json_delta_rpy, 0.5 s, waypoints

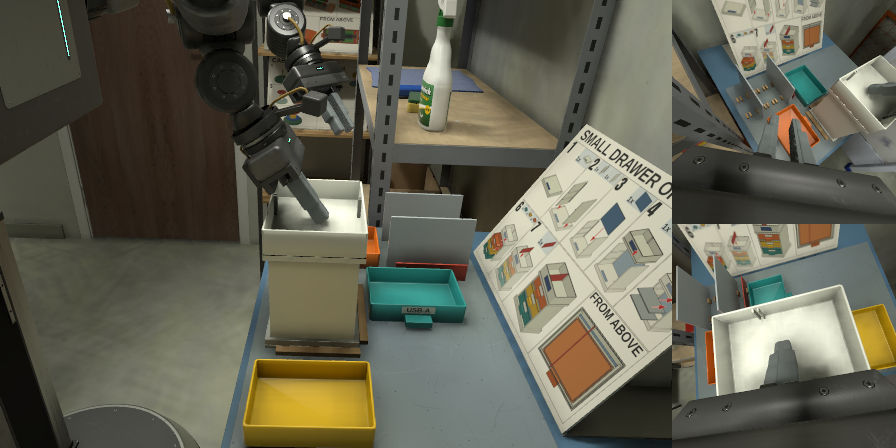R 533 -125 1033, 56 -1 -83, -2 -100 0, 0. L 571 127 1083, 52 -51 -69, -70 -71 0, 16. Base. Camera 534 -731 1332, 3 89 -46, 100 -2 4

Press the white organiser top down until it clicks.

{"right": {"position": {"x": 0.1, "y": 0.2, "z": -12.5}, "rotation": {"roll": 0.1, "pitch": -0.1, "yaw": 0.0}}, "left": {"position": {"x": 0.0, "y": -0.3, "z": 0.0}}, "base": {"forward": -0.1, "left": 0.0, "turn_left": 0.0}}
